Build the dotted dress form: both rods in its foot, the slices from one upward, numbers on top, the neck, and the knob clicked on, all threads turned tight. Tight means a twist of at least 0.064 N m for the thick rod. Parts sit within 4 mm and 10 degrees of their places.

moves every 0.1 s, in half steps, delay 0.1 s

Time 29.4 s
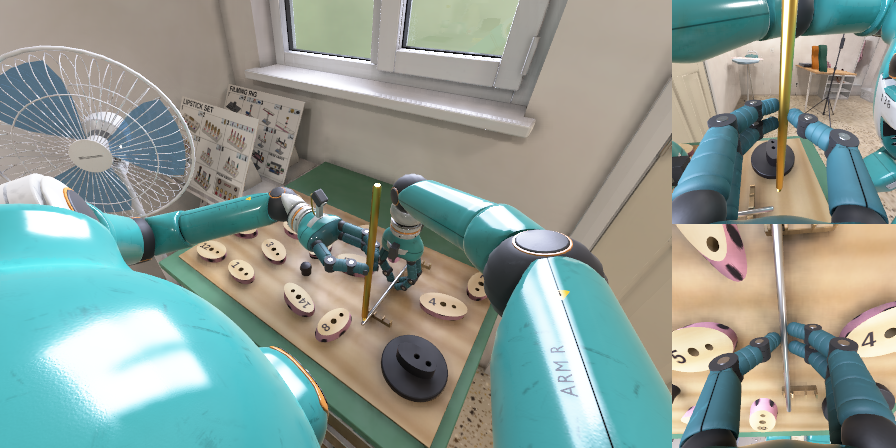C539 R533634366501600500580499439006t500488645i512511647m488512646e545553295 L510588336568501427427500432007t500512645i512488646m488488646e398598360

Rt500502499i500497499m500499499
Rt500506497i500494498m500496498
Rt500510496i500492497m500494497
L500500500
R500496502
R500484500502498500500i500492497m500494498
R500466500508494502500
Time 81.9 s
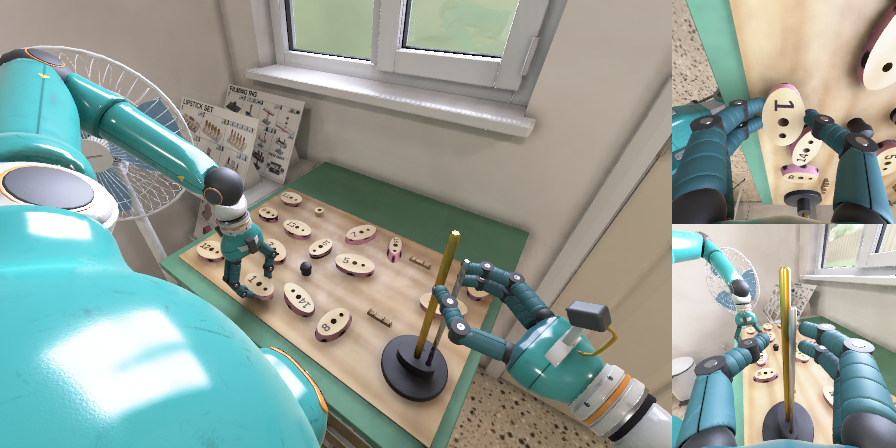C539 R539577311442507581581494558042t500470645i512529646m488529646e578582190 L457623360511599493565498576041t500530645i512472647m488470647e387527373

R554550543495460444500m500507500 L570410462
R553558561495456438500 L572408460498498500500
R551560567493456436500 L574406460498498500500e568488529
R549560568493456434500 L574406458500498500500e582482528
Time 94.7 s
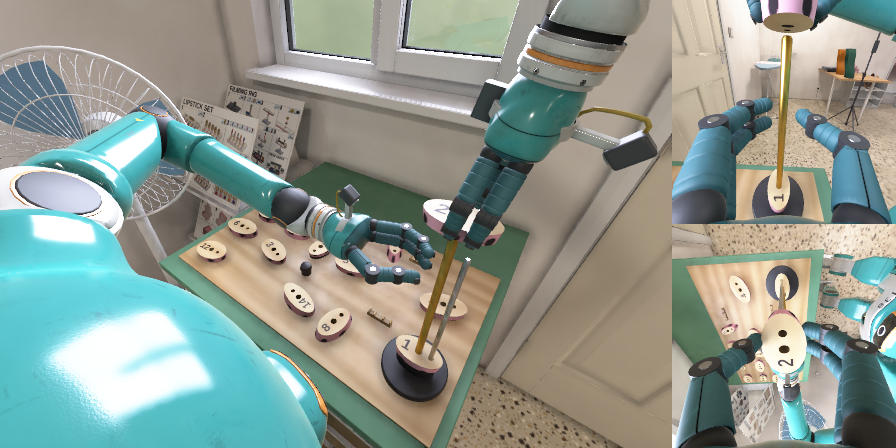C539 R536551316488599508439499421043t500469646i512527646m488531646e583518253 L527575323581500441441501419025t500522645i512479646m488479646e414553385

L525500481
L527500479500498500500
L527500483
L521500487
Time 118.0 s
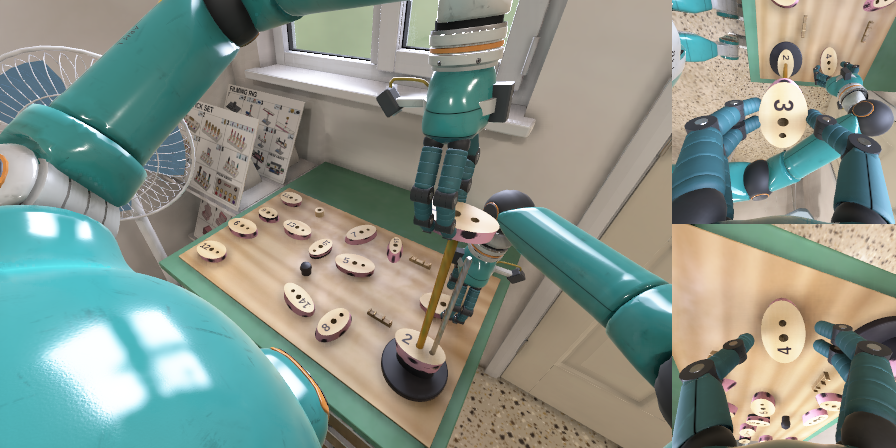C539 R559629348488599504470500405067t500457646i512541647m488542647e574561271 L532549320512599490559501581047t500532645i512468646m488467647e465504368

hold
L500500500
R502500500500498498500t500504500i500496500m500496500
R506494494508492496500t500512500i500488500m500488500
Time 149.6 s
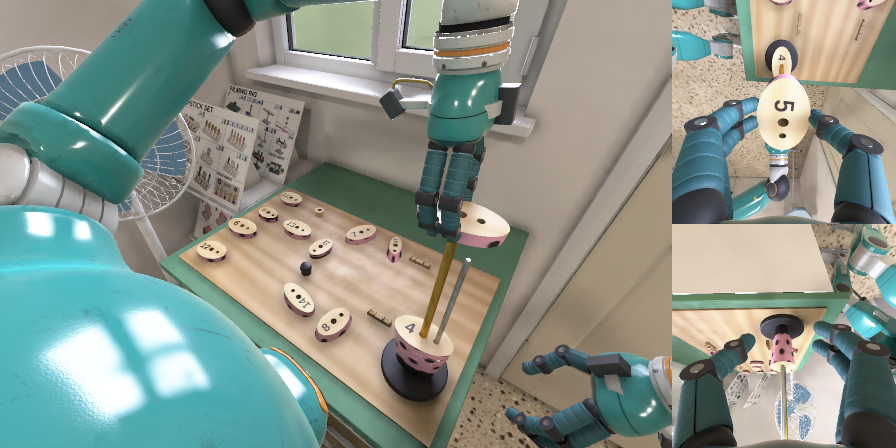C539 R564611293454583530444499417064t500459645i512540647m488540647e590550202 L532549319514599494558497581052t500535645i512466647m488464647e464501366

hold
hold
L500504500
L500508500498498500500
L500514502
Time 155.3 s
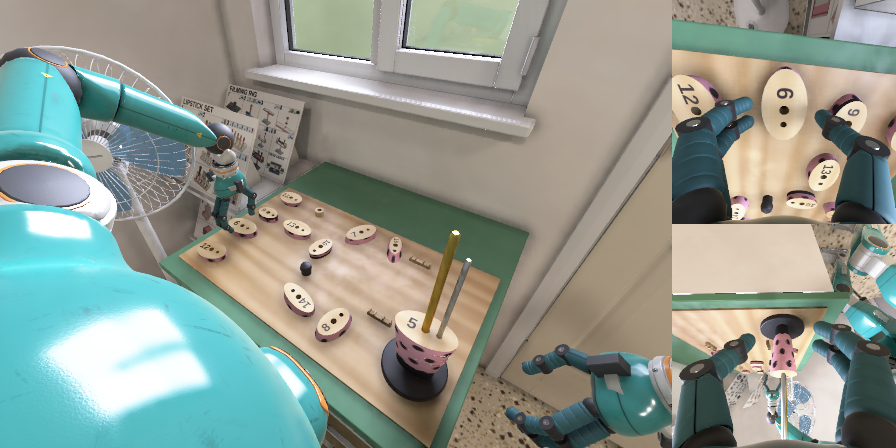C539 R564611293454584530444499417064t500459645i512540647m488540647e590550202 L429627419500600500555499583068t500544645i512458647m488458647e387528373

hold
hold
L502500500
hold
L502500500
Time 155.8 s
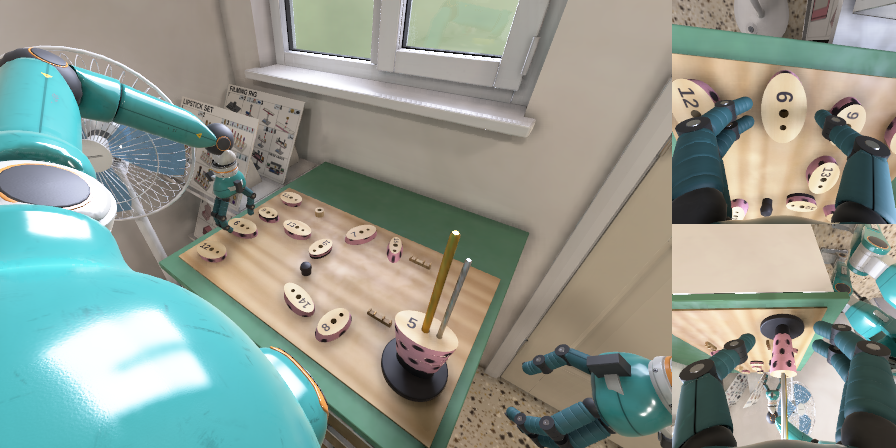C539 R564611293454584530444499417064t500459645i512540647m488540647e590550202 L429628419500600501556499583068t500544645i512458647m488458647e387528373

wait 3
L500506500
L500512500
L500518500
L498522502t500496500i500504500m500504500
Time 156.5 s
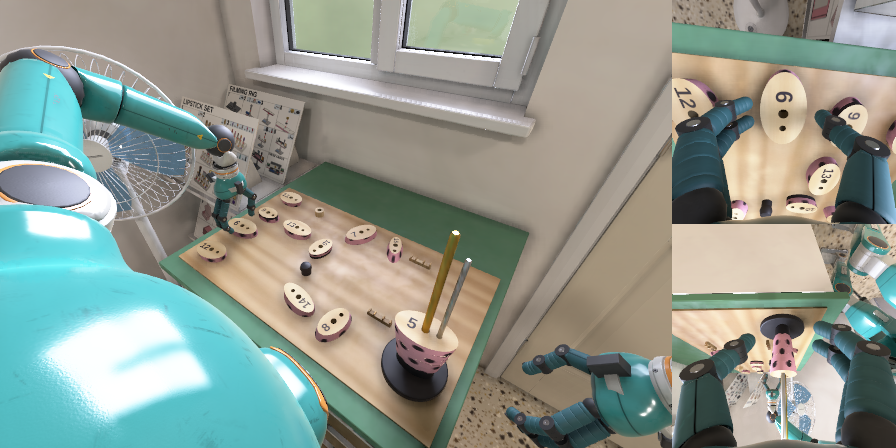C539 R564611293454584530444499417064t500459645i512540647m488540647e590550202 L429629419500600501556499583068t500544645i512458647m488458647e388529374

L498520500500498498500t500497500i500502500m500502500
L500512500t500497500i500503500m500503500
L500506500t500497500i500502500m500502500
Lt500494499i500505499m500505499
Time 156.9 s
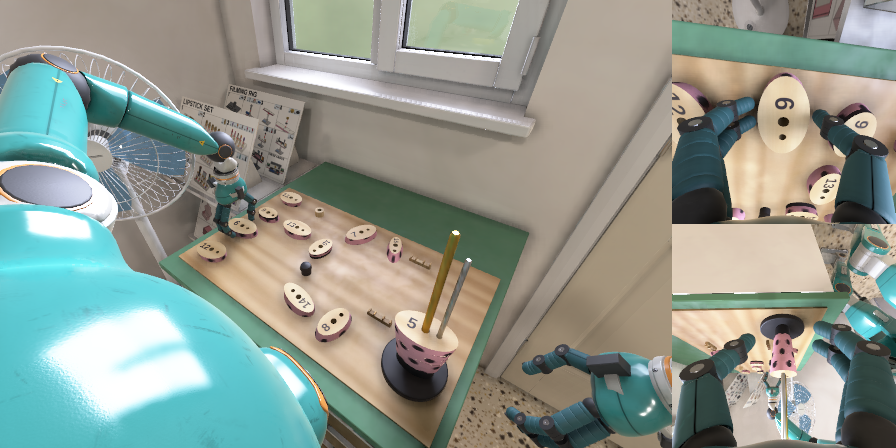C539 R564611293454584530444499417064t500459645i512540647m488540647e590550202 L429633419500600501555499584063t500541645i512460647m488460647e388530374

Lt500499500i500501500m500501500
Lt500497500i500504500m500504500
Lt500495500i500505500m500505500
Lt500495500m500505500
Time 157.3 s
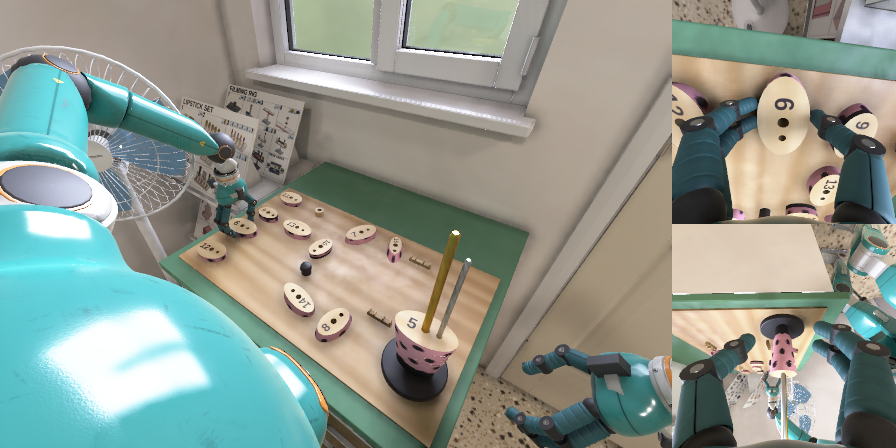C539 R564611293454584530444499417064t500459645i512540647m488540647e590550202 L429633419501600501555499584056t500537645i512464647m488463647e388530374

Lt500501500i500505500m500499500
Lt500497500i500502500m500502500
Lt500493499i500504499m500505499
Lt500489498i500506499m500508499
Lm500507499
Li500507499m500508499
L500498500
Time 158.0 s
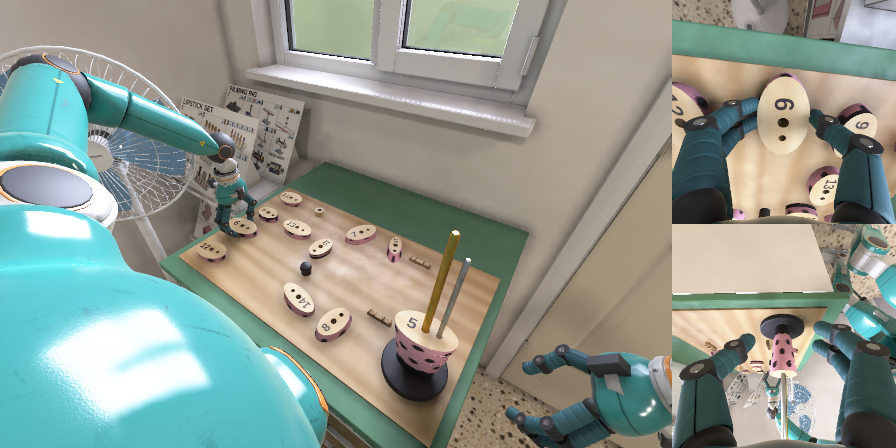C539 R564611293454584530444499417064t500459645i512540647m488540647e590550202 L429633419501600501555499584052t500535645i512466647m488464646e388530374

L498498500
hold
hold
hold
L504486496
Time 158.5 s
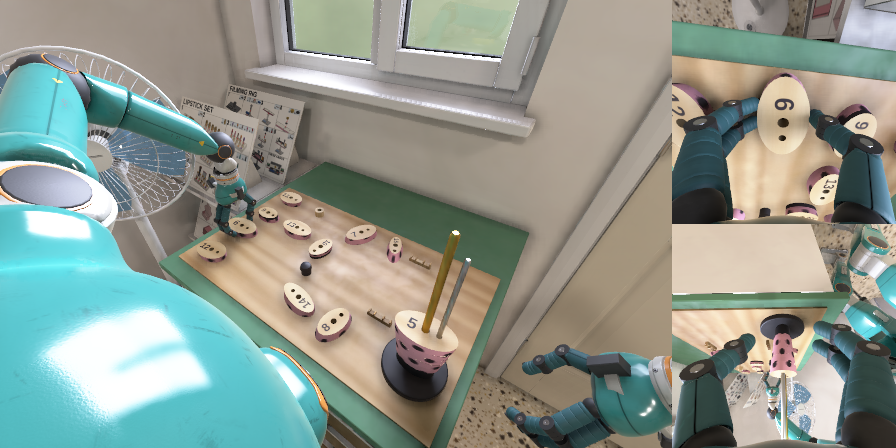C539 R564611293454584530444499417064t500459645i512540647m488540647e590550202 L429633419501600501555499584052t500535645i512466647m488465646e388530374

L511470489
L529450473
L548436454
L563430439
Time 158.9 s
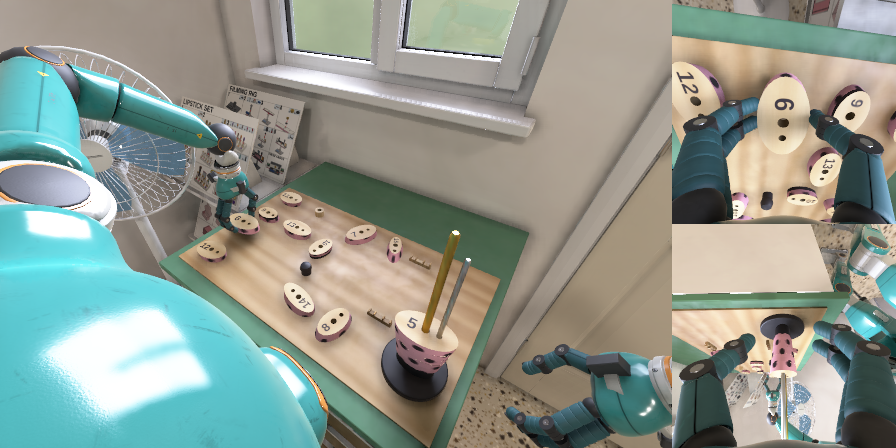C539 R564611293454584530444499417064t500459645i512540647m488540647e590550202 L435623413501600501555499584052t500535645i512466647m488465646e386526372

L573430430498502500500
L576432426
L576432426
L576432426
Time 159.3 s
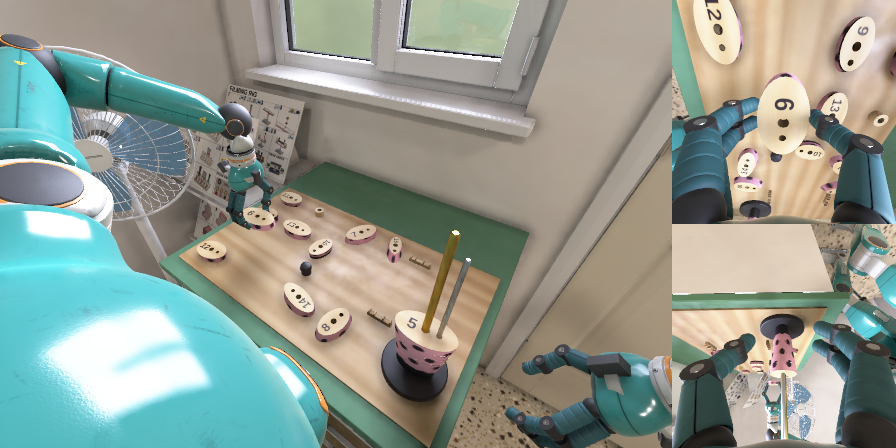C539 R564611293454584530444499417064t500459645i512540647m488540647e590550202 L449609400501600501556499583052t500535645i512466647m488465646e385524371

L576432426
L578432424500502498500
L576432424e549494524
L576432426e561490527
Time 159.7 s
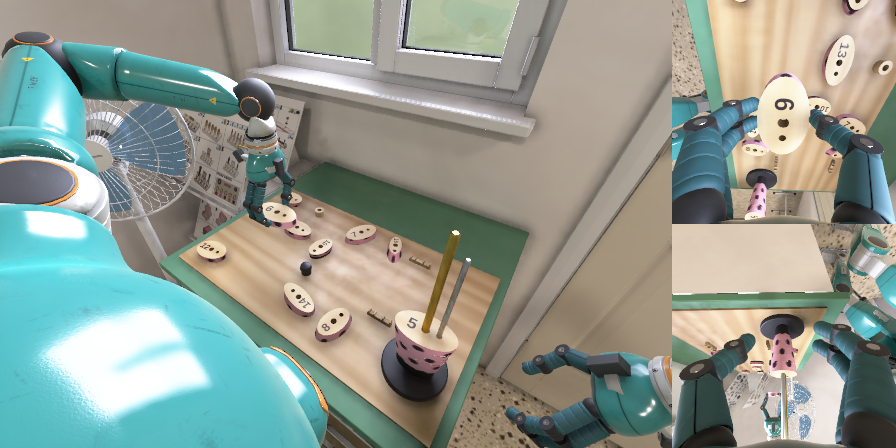C539 R564611293454584530444499417064t500459645i512540647m488540647e590550202 L466594383502600502556498583052t500535645i512466647m488465646e391524374

L576432428e572492528
L576434426e581488526
L574434426e589484521
L576430426498502498500e593480515
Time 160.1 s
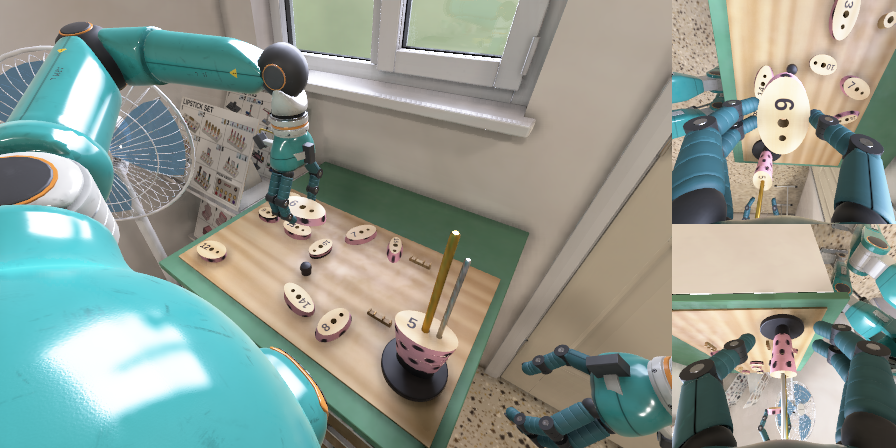C539 R564611293454584530444499417064t500459645i512540647m488540647e590550202 L483580367502600502556498583052t500535645i512466647m488465646e407521380

L576432426e600470505
L576432426e608468497
L576432426e604466489
L576432426
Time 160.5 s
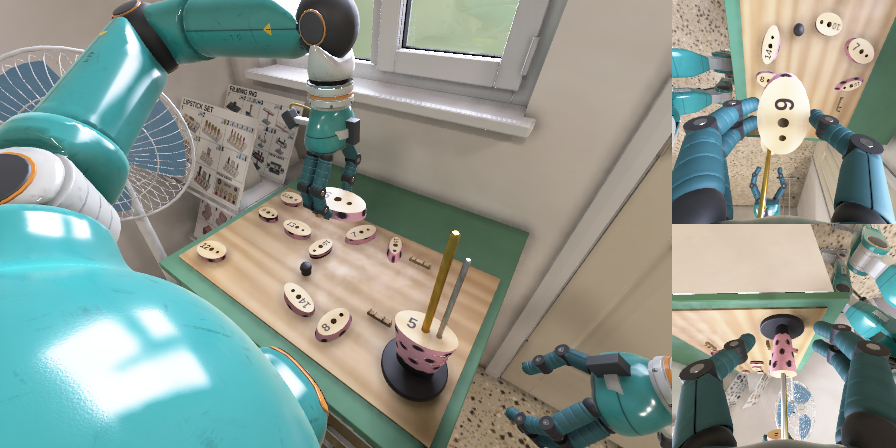C539 R564611293454584530444499417064t500459645i512540647m488540647e590550202 L500564351502600501557498582052t500535645i512466647m488465646e429515382

L576432424
L578440424500502498500
L578454424
L578476424
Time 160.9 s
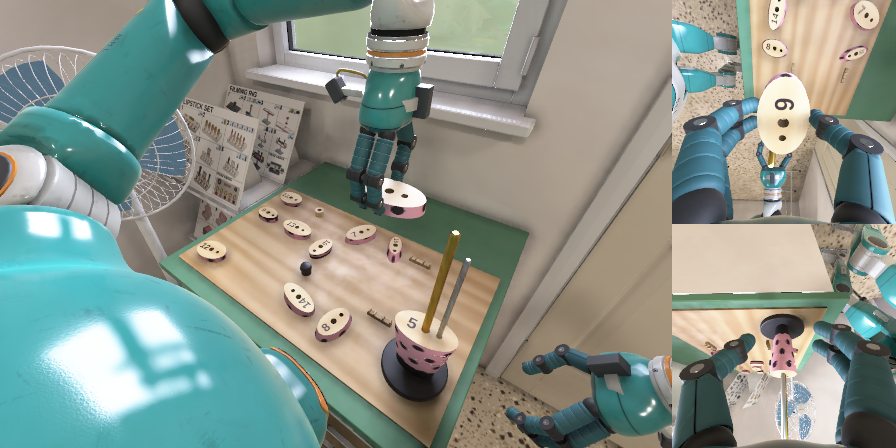C539 R564611293454584530444499417064t500459645i512540647m488540647e590550202 L517550334503600501557498582052t500535645i512466647m488465646e452507375

L574494426
L557504443
L536504466
L515502485
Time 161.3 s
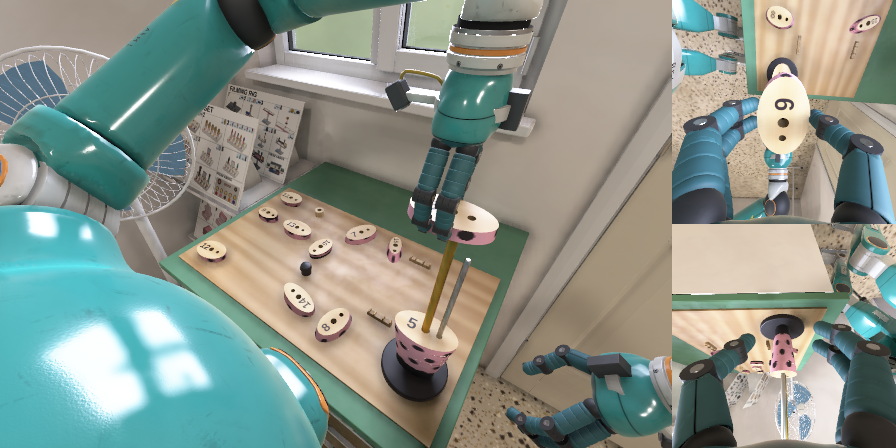C539 R565611293454584530444499417064t500459645i512540647m488540647e590550202 L531549320503600500558498582052t500535645i512466647m488465646e470505364

L504500496
hold
hold
L500504500500496500500
L500508500500490500500
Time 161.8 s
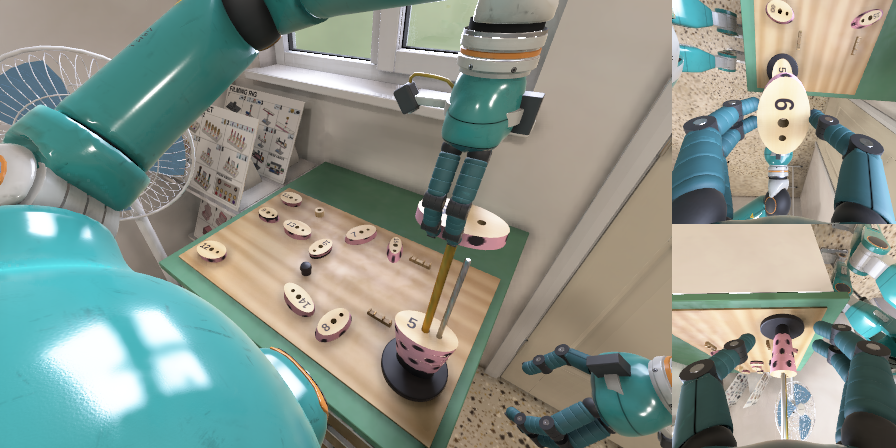C539 R564611293454584530444499417064t500459645i512540647m488540647e590550202 L532549319503600500557498582052t500535645i512466647m488465646e472504363

L500512500502492500500
L498516500502494500500
L498526498
L500534500e498508506
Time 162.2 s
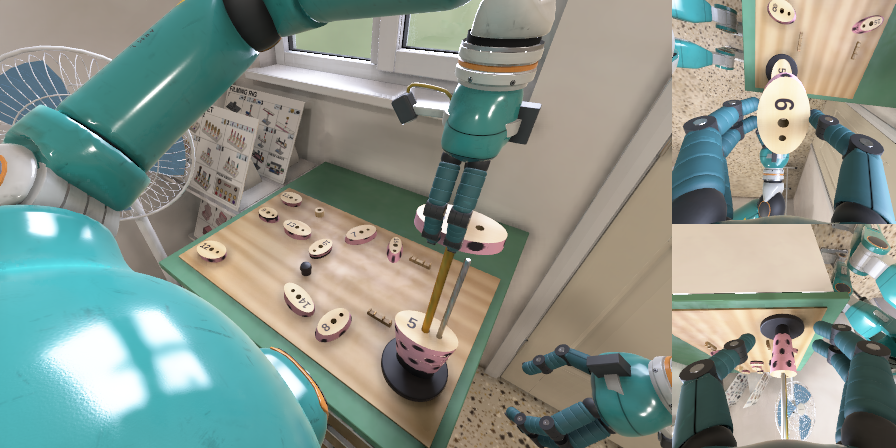C539 R564611293454584530444499417064t500459645i512540647m488540647e590550202 L532552319503600501553497585052t500535645i512466647m488465646e473505363

L500536500
L500536500
L500542500498506500500
L500544502496510496500
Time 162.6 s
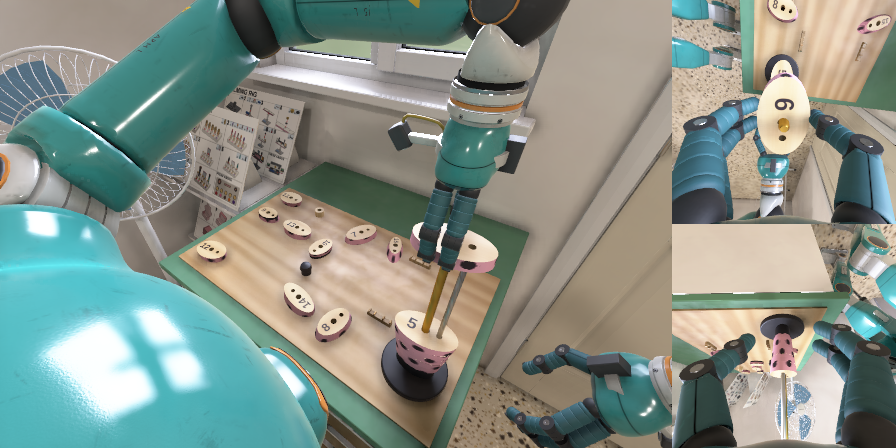C539 R564611293454584530444499417064t500459645i512540647m488540647e590550202 L532559319503600502552497585052t500535645i512466647m488465646e473508364

L498540502491508486500
L498534504485506479500
L496530504481504475500
L496528502481502473500
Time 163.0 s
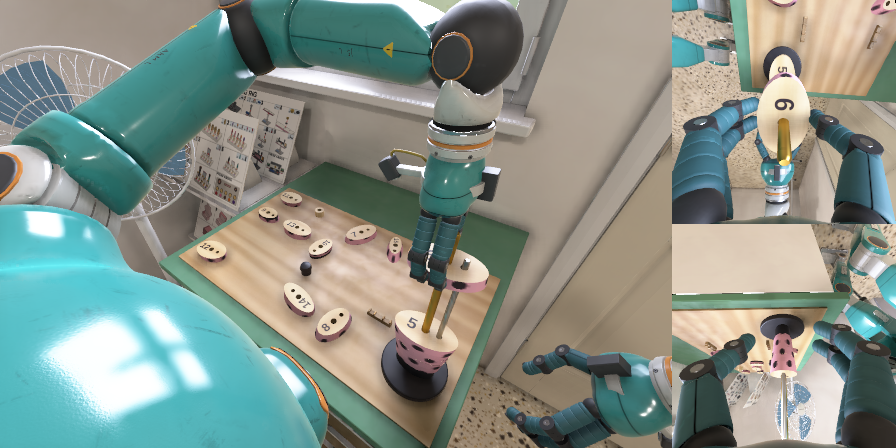C539 R564611293454583530444499417064t500459645i512540647m488540647e590550202 L533568319512599495557497582052t500535645i512466647m488465646e469514370

L496528502481500473500
L496532502481500473500
L498548502485500481500
L498568500491500488500
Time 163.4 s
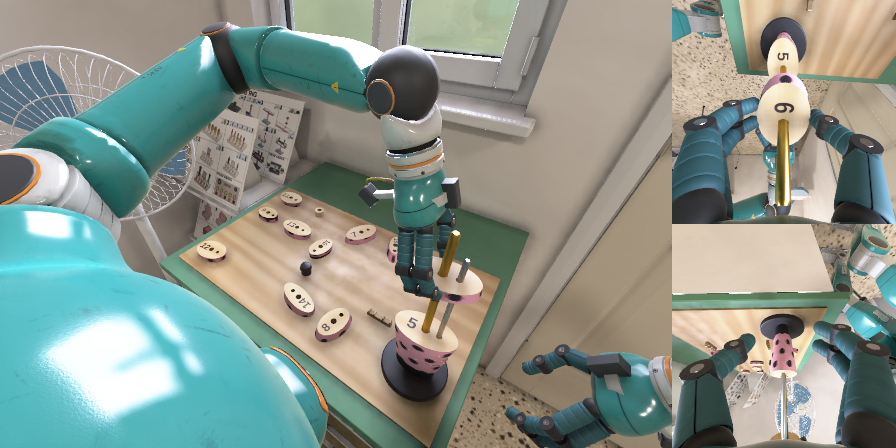C539 R564611293454583530444499417064t500459645i512540647m488540647e590550201 L532575320532593481557497582052t500535645i512466646m488465646e457523379

L500586500e495546510
L500592500e502544506
L500584500
L500568500t500493499i500505499m500505499
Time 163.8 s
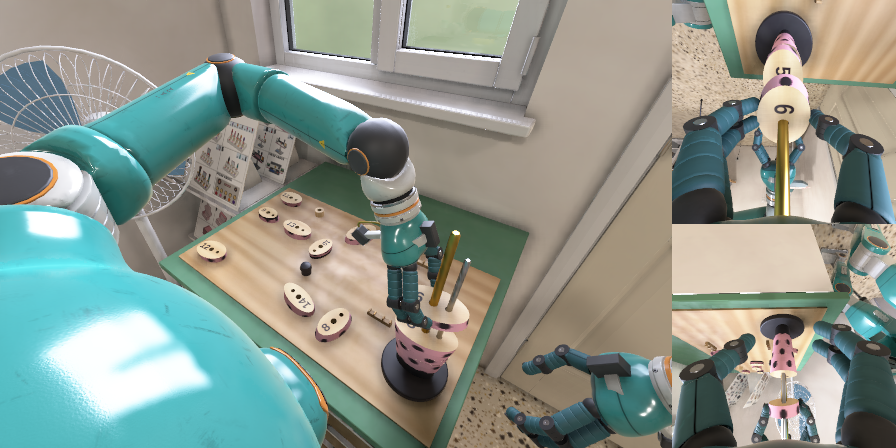C539 R564611293454584530444499417064t500459645i512540647m488540647e590549202 L532594320536590478557497582052t500535645i512466646m488465646e455536381

L500546500t500498500i500502500m500502500
L500522500t500501500i500499500m500499500
Lt500502500i500498500m500498500
Lt500503500i500497500m500497500
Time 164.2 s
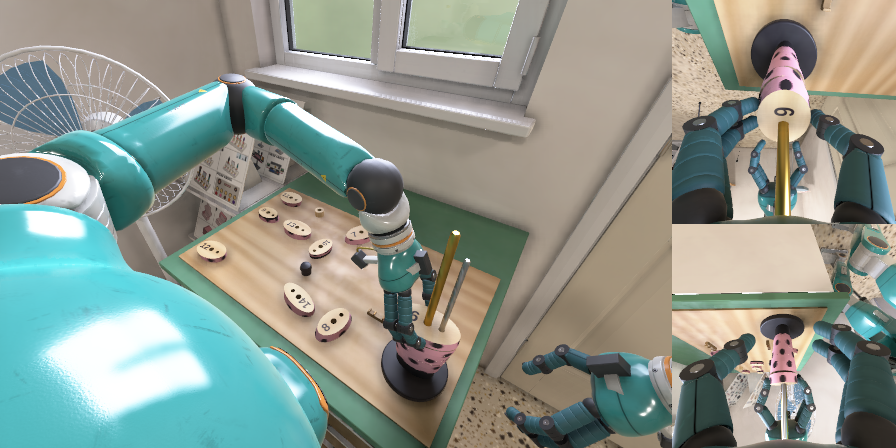C539 R564611293454584530444499417064t500459645i512540647m488540647e590550202 L532603320536590478557497582054t500536645i512465647m488464647e456540382

Lt500504500i500496500m500496500
Lt500505500i500494500m500496500
hold
Li500497500
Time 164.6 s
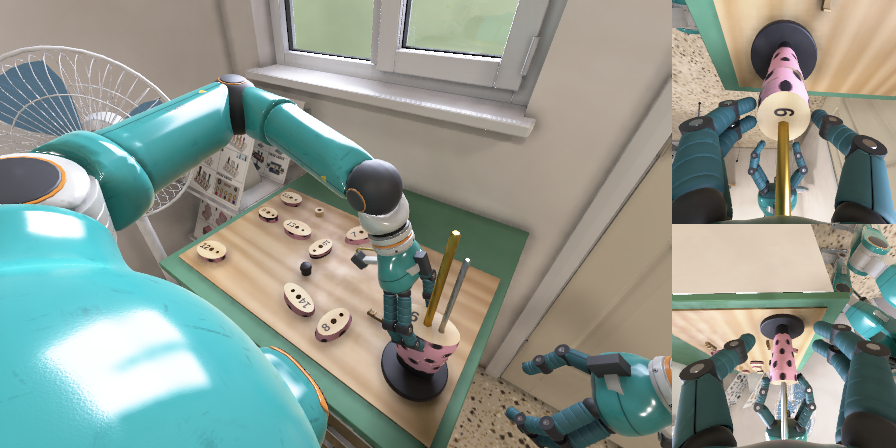C539 R564611293454584530444499417064t500459645i512540647m488540647e590549202 L532603320536591478557497582062t500540645i512461647m488460647e456540382

L498500502i500499500
L487500511
L471498521500498500500t500501500m500499500
L454500544500492502500
